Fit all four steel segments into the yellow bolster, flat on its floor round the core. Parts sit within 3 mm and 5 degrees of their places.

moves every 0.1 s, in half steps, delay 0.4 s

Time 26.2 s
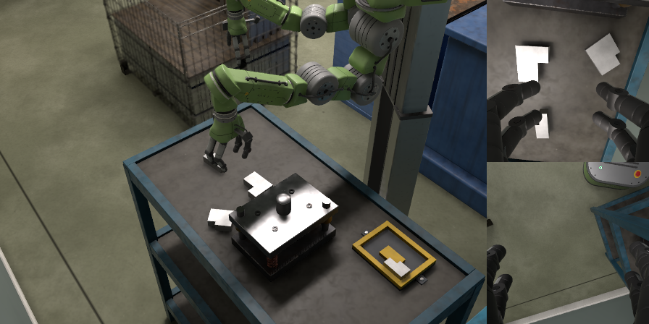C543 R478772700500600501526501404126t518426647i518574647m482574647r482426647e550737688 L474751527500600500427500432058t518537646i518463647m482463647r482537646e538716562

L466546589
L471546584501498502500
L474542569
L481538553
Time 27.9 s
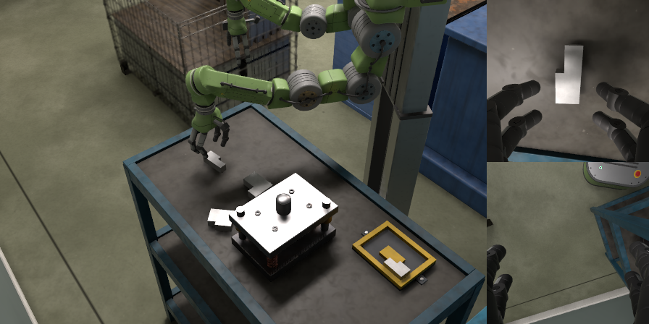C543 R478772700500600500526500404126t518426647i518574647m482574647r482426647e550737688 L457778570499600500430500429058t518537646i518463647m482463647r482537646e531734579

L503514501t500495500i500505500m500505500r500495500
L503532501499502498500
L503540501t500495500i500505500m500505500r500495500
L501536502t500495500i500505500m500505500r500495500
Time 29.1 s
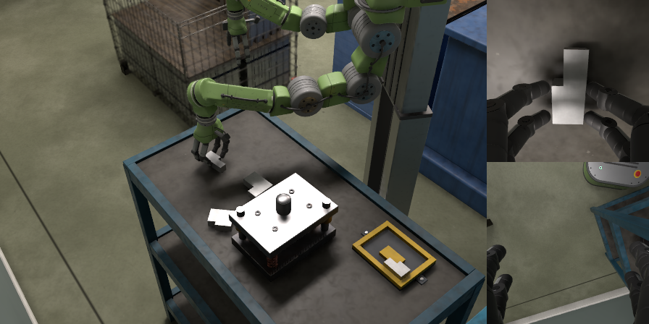C543 R478772700500600500526500404126t518426647i518574647m482574647r482426647e550737688 L457788570500600500429500430035t518525647i518474647m482474647r482526646e532739579

Lt500472488i500536482m500536482r500464482
Lt500465482i500546472m500546472r500453472
L502494499r500455473
L502478499t500467483
L501456497r500456474
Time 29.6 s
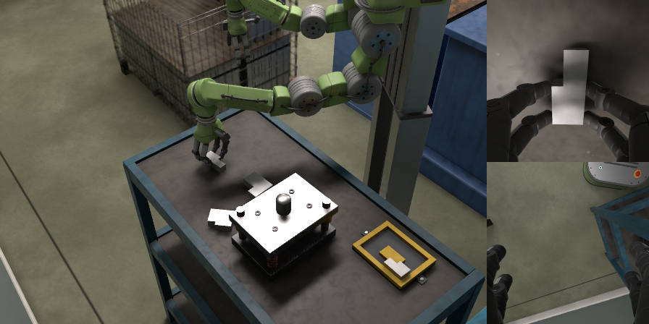C543 R478772700500600500526500404126t518426647i518574647m482574647r482426647e550737688 L457788570500600500429500429029t518523646i518477646m482477646r482523646e532739579

L500430491
L497410481
L492400464500502500500
L488402448
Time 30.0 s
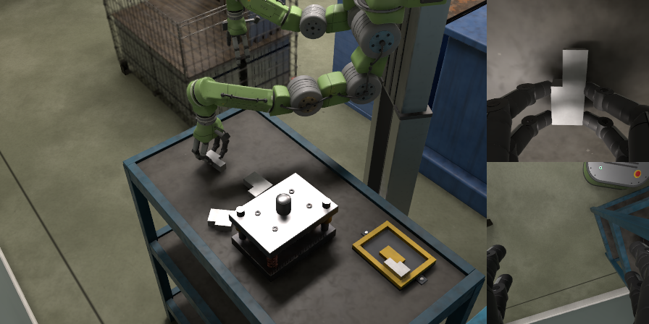C543 R478772700500600500526500404126t518426647i518574647m482574647r482426647e550737688 L457786569500600500429500430028t518522646i518478646m482478646r482522646e532739579

L485408435500502500500
L485414431500502500500
L486414428
L491418425498502501500
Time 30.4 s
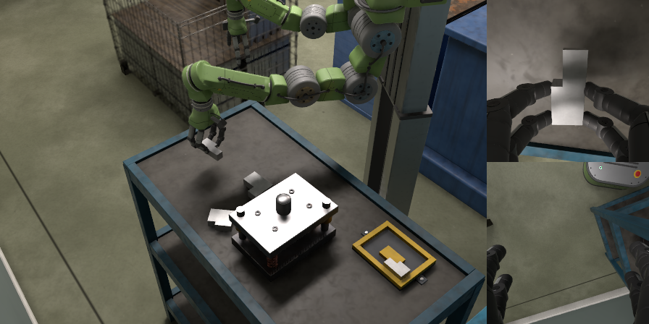C543 R479772701500600500526500404126t518426647i518574647m482574647r482426647e550737688 L455768564500600500429500430028t518522646i518478646m482478646r482522646e529729577

L505424420498504501500
L521434418
L544448417498502501500e512470459
L563466418
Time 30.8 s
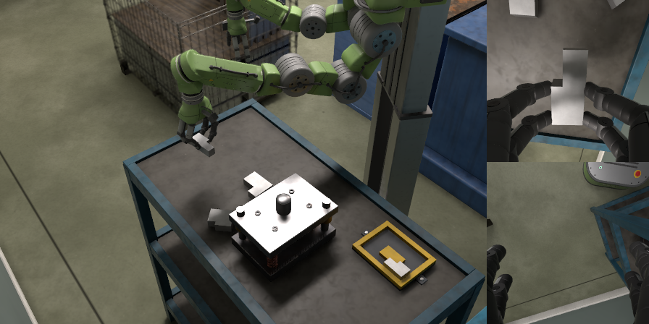C543 R478772700500600501526500404126t518426647i518574647m482574647r482426647e550737688 L451751548501600501428501431028t518522646i518478646m482478646r482522646e523713570

L575484425497502499500
L584492429
L586496433500502500500
L586496433500504500500
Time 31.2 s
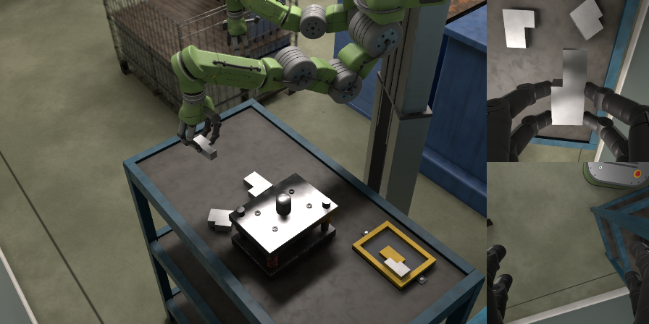C543 R478772700500600500526500404126t518426647i518574647m482574647r482426647e550737688 L457739530500600500426500433028t518522646i518478646m482478646r482522646e523702561

L585496434
L584498432499502498500
L585498431499502498500
L586496433499502498500
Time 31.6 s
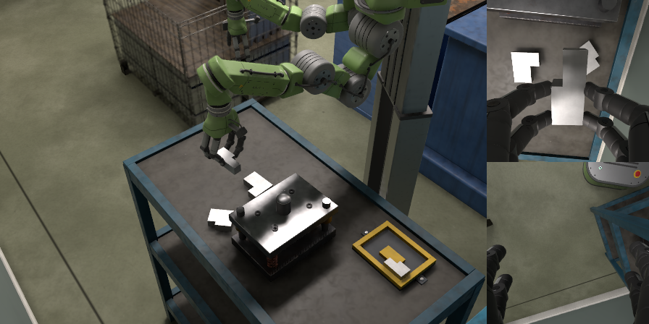C543 R479772700500600500526500404126t518426647i518574647m482574647r482426647e550737688 L474738514499600500425500434028t518522646i518478646m482478646r482522646e534701556

L585496434499502498500
L586496433
L585494434499502498500
L585494434
